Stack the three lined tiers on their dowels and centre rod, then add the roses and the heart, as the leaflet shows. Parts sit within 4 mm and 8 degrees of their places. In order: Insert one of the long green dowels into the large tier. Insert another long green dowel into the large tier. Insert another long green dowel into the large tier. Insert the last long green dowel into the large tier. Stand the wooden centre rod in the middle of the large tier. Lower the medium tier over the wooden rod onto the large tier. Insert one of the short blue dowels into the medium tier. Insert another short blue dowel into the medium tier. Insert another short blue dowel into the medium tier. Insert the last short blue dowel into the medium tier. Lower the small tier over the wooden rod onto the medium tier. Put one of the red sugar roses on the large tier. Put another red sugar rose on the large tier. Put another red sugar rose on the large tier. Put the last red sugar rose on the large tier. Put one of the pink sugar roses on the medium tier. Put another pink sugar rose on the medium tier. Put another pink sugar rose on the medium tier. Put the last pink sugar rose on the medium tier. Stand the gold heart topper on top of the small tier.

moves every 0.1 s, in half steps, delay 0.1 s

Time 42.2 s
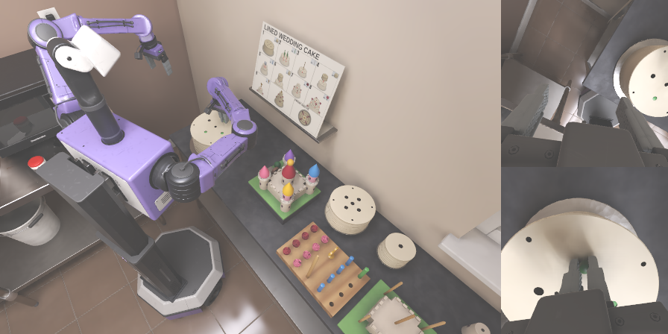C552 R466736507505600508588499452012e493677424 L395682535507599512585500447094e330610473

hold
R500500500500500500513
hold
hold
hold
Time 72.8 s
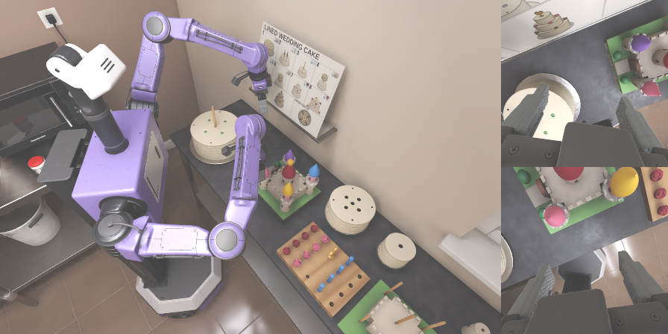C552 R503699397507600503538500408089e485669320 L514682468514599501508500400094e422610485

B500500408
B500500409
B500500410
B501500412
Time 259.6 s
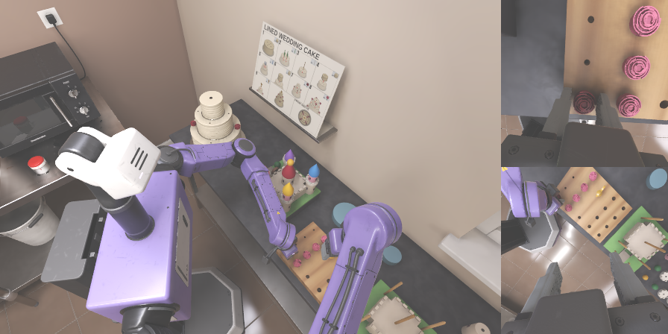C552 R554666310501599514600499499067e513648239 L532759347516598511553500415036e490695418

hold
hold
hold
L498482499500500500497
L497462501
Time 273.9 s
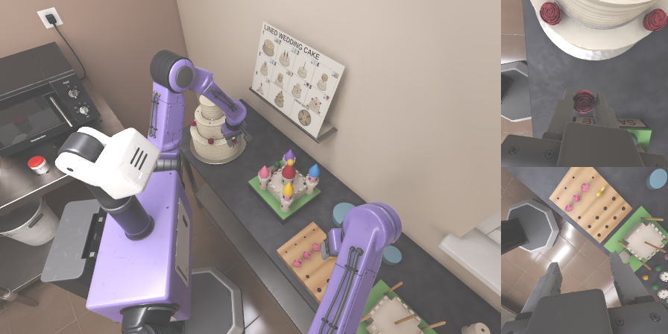C552 R554666310501599514600499499067e513648239 L478721459490598516584500555029e449602409

L483418631502420501500e568528503
L484422627502416501500
L485432617502416501500
L485448605500420500500
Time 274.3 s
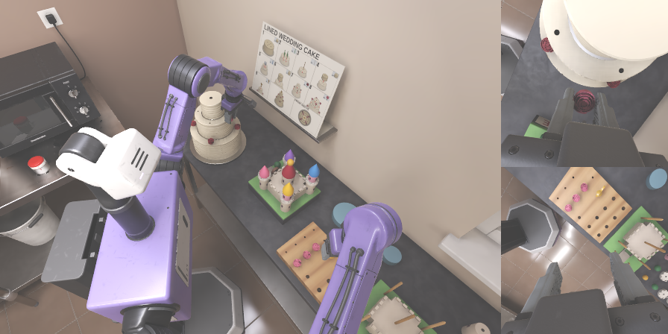C552 R554666310501599514600499499067e513648239 L475707482483598510549500587029e459606409

L489474579500438500500
L492502550502460501500
L497514522502480501500
hold
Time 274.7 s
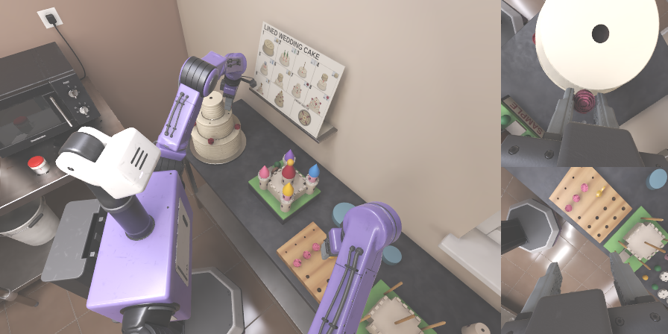C552 R554666311501599514600499499067e513648239 L473703495481598503516500599029e464613419

L500502500
hold
hold
L497508501
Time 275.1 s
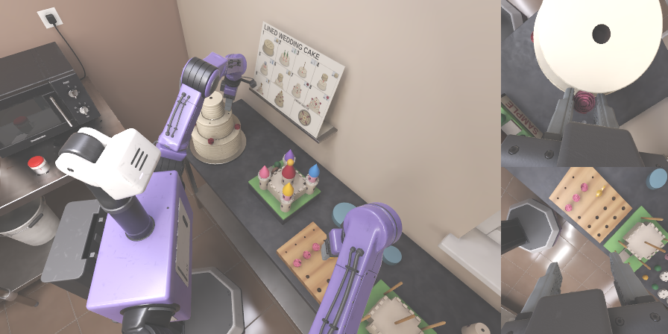C552 R554666310501599514600499499067e513648239 L473704495481598503514500599029e464614420

L496516501
L496526501
L498530499
L498534499
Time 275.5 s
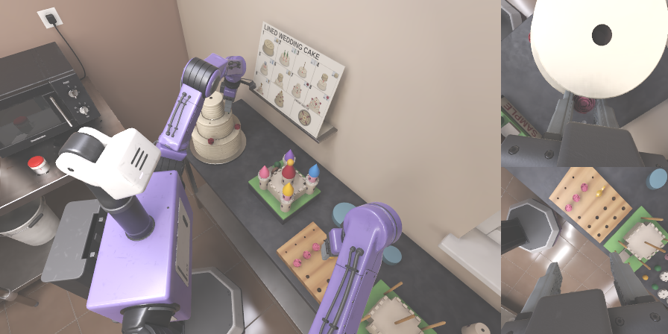C552 R554666310501599514600499499067e513648239 L473707495481598503515500599029e465615420

L500536500
L500528500
hold
hold
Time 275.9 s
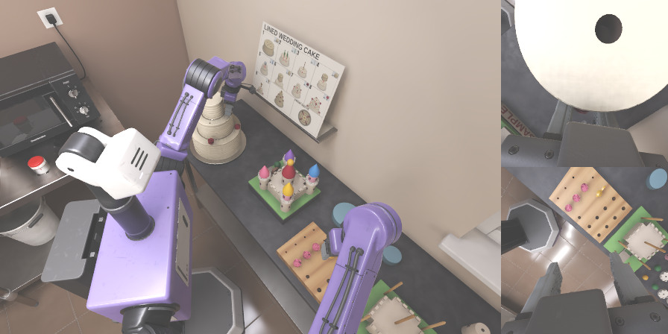C552 R554666311501599514600499499067e513648239 L473712495481598503515500599029e466617422

hold
L498500499500500500510
hold
hold
hold
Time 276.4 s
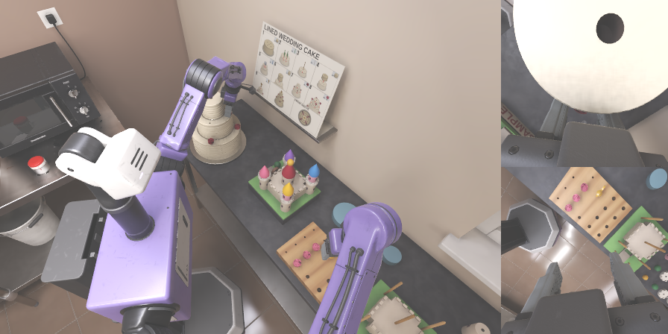C552 R554666310501599514600499499067e513648239 L472712495481598503515500599039e466617422

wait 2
L501482498
L504464495500504500500
L517446480500516500500
L534440459500532500500
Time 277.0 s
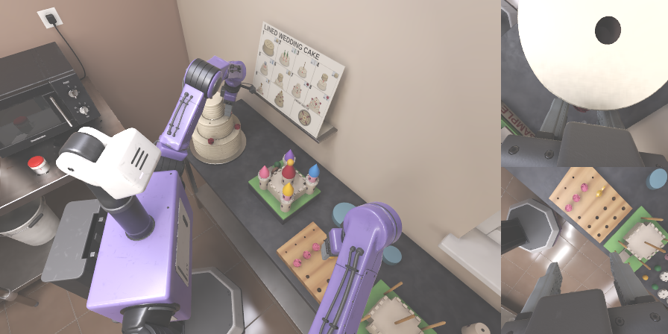C552 R554666311501599514600499499067e513648239 L473710495481598503515500599039e465616421

L558448430500554500500
L577458409500570500503e485452424
L590472397500582500500e481454422
L594480391500586500500e476462429
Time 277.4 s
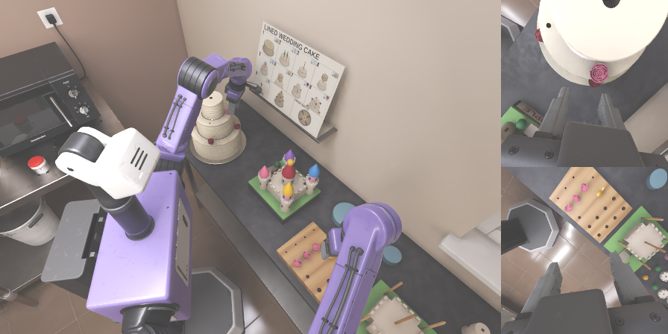C552 R554666310501599514600499499067e513648239 L481701486482598509541499591042e464609411

L594488390498588499500
L594490390498586499500
L594490390497586501500
L596488390498586499500
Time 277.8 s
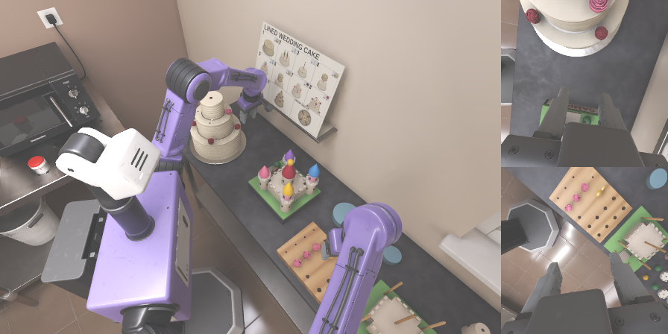C552 R554666310501599514600499499067e513648239 L497699467489598516580499560042e460603399

L597486388498586499500
L597484388498586499500
L593484387498586499500e484492491
L593486387498586499500e487494500
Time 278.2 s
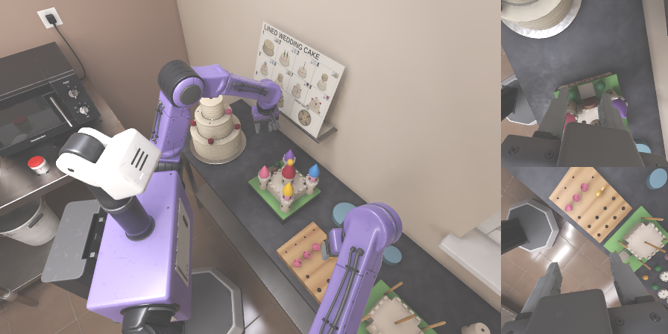C552 R554666310501599514600499499067e513648239 L514696448498598520599500512042e457601392

L590490384498586499500e493498508
L588494383498588499500
L582502381498588499500
L575510379498590499500
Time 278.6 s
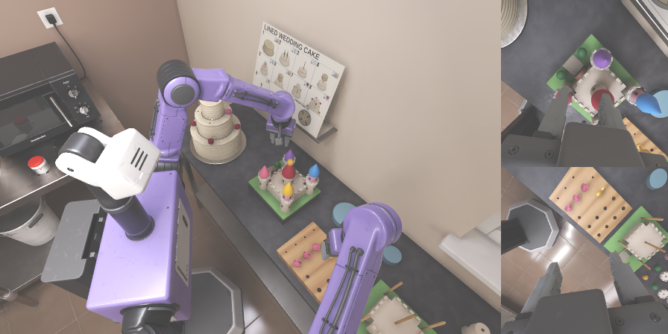C552 R554666310501599514600499499067e513648239 L529694428507598519592501462042e456600392

L567520377498590499500
L561530377498592499500
L552544376498590499500
L544556377498590499500
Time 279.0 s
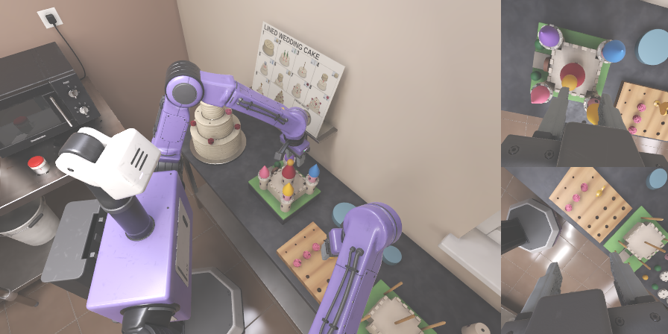C552 R554666310501599514600499499067e513648239 L541697408515598512560501420042e460602394

L535566379498588499500e553534525
L528574379498588499500
L521582381496586499500
L517588382496586499500
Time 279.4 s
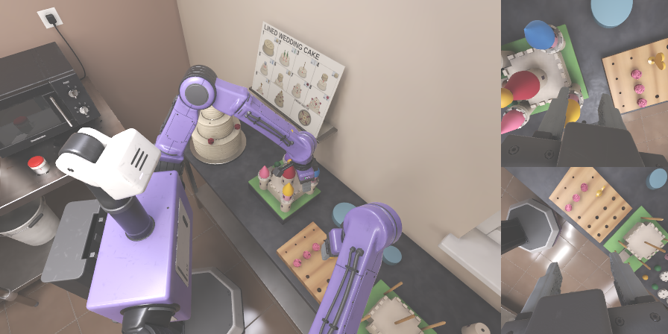C552 R554666310501599514600499499067e513648239 L548707387519598503511501401042e469607398

L514594385498584499500
L509598385498582499500
L506602389498580499500
L503606392498578499500
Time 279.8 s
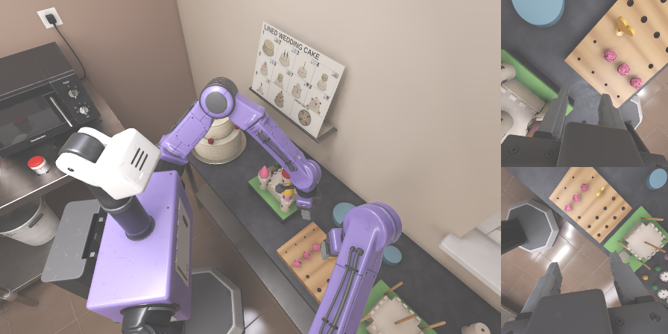C552 R554666310501599514600499499067e513648239 L551723367518598493461501408042e481616397

L501610398498574499500
L500610408498566499500
L499594432500548500500
L499572458500530500500
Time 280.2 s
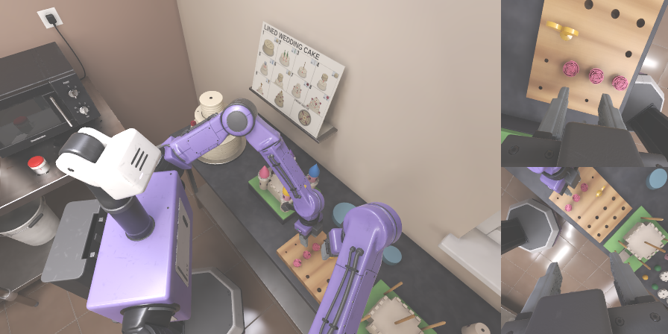C552 R554666310501599514600499499067e513648239 L551741349513598486425500434042e494631393

L499542483
hold
hold
L499502502498500499500
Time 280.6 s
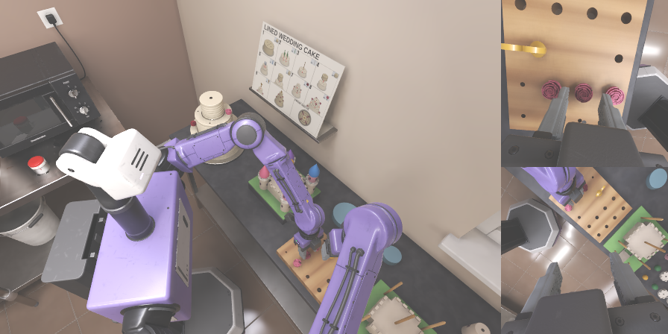C552 R554666310501599514600499499067e513648239 L551750343510598484417500445042e498639390

hold
hold
L500516500
L500532500
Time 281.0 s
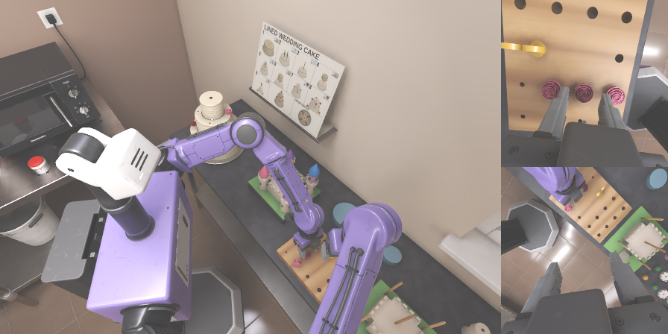C552 R554666310501599514600499499067e513648239 L551751343511598484417500445042e498639391

L500544500502500501500
L501544498
L500530500
L498516499
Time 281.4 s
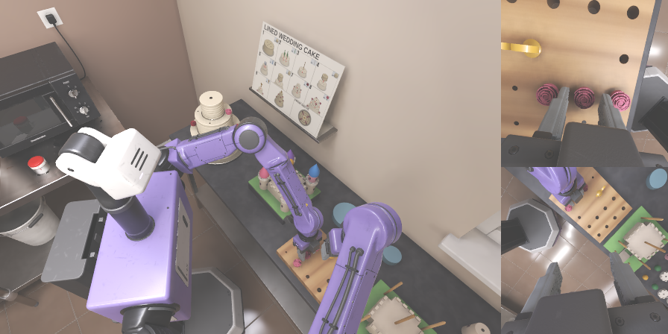C552 R554666310501599514600499499067e513648239 L551757343510598484417500445042e500643389

hold
L500500500500500500494
hold
hold
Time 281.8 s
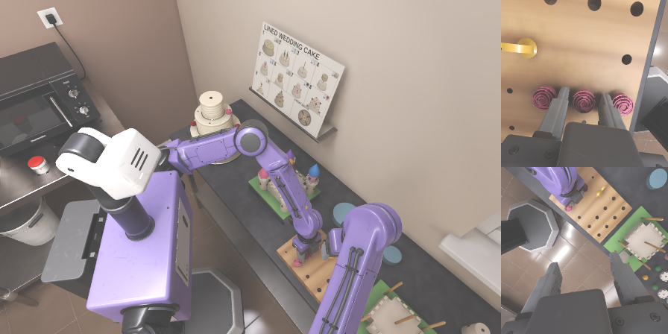C552 R554666310501599514600499499067e513648239 L551759343510598484417500445036e500644389

hold
L500500500500500500491
hold
L500500500500500500497
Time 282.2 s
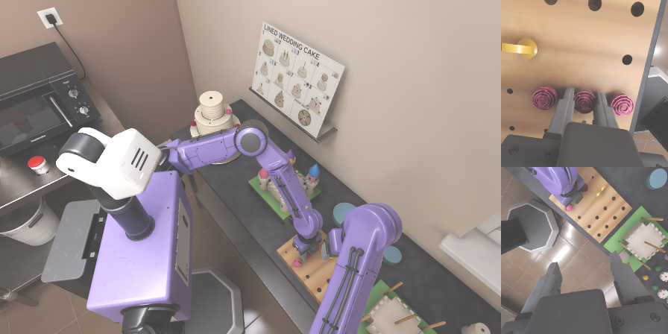C552 R554666310501599514600499499067e513648239 L551759343510598484417500445028e500644389

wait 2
L500482500e496492511
L499458502
L499418508500498500500
L497386516500494500500
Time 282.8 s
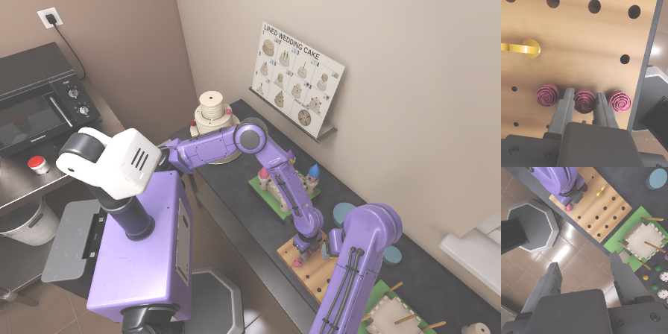C552 R554666310501599514600499499067e513648239 L551755343510598484417500445028e500643390

L495364536500484500500
L489360560500474500500
L487370586500462500500
L486386609500452500500
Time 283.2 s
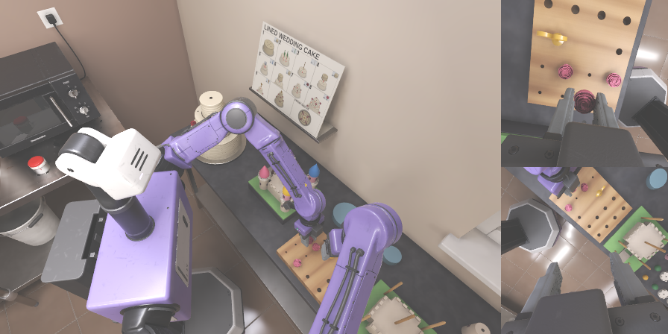C552 R554666310501599514600499499067e513648239 L550733350512598485423500437028e492629396

L489406625499444502500e420436558
L492420636499438502500e424448553
L495434641499434502500e431460545
L500442645501430503500e437466532
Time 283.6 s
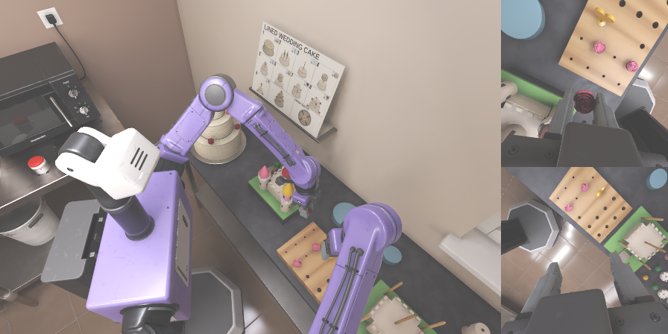C552 R554666310501599514600499499067e513648239 L548716371516598490447500415028e478616406

L505448647501428503500e448474523
L512450647502424501500e460480514
L514452647502422501500
L508456645502422501500
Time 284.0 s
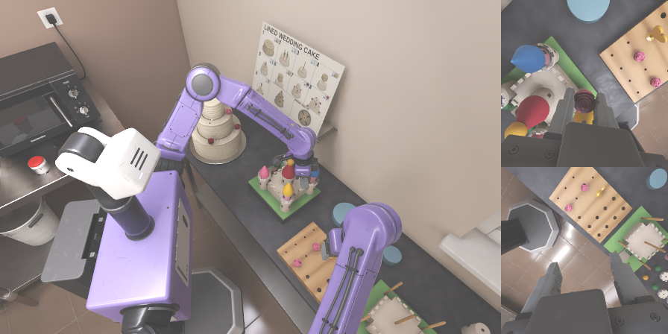C552 R554666310501599514600499499067e513648239 L549707395519598497487500401028e468611411

L491460644502422501500
L471466642502422501500
L442470635502426501500
L417478627500432500500
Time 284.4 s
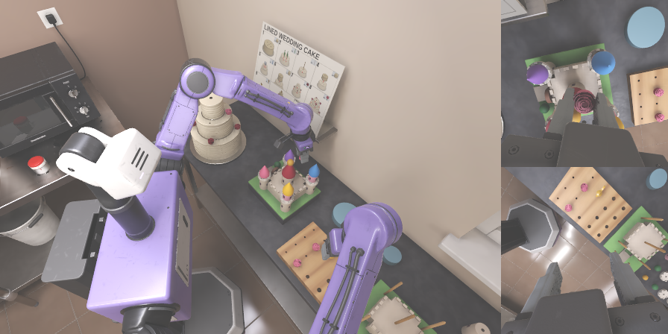C552 R554666310501599514600499499067e513648239 L547701420518598506532500405028e464609411

L394484615500440500500e429474506
L380490606500446500500
L371496595501452503500e445466457
L364498589501456503500e475462414
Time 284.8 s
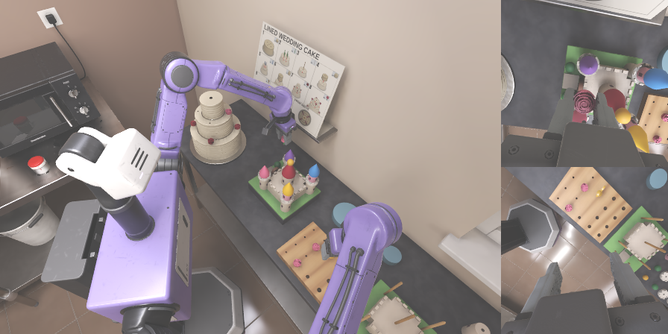C552 R554666310501599514600499499067e513648239 L530698439515598511563499423028e452605412

L361498586501460503500e501464393
L360496581502462501500e506476409
L357498580502464501500e504486436
L355502579502464501500e500494462
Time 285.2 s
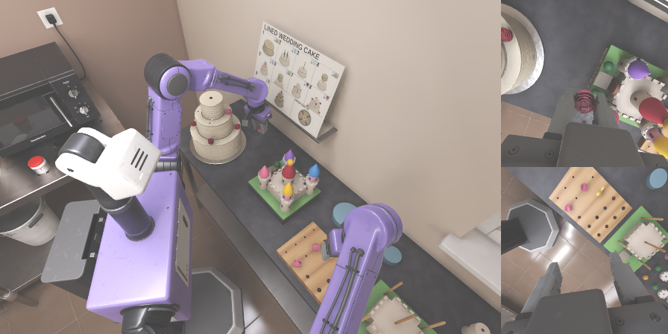C552 R554666310501599514600500499067e513648239 L506698454511598514580499440028e449599398

L353506579502466501500e498496480
L352508574499468502500e507500492
L351510570499470502500e523506499
L352510568501470503500e537512510
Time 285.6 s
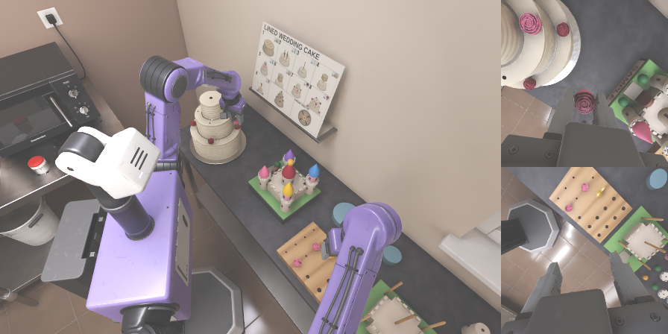C552 R554666311501599514600499499067e513648239 L481699467509598516590499457028e448598394

L360514564501472503500e543516522
L370518559501474503500e541520534
L401522546501482503500e538522538
L434524529501488503500e533520529
